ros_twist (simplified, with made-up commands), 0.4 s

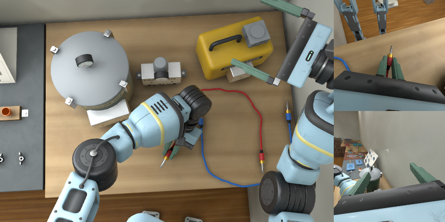R 588 -58 495, 33 94 -11, 89 -27 37, 110. L 373 62 39, -65 23 -72, 37 93 -3, 14. Base. Camera 318 59 1090, 17 3 -98, 15 -99 0

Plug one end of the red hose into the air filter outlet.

right_twist: {linear: {x: 0.000, y: 0.000, z: 0.000}, angular: {x: 0.00, y: 0.00, z: 0.00}}
right_gripper: {position: 0.110}
left_twist: {linear: {x: 0.046, y: 0.027, z: 0.001}, angular: {x: -0.08, y: -0.02, z: -0.90}}
left_gripper: {position: 0.000}
cmd_vel: {linear: {x: 0.000, y: 0.000}, angular: {z: 0.000}}
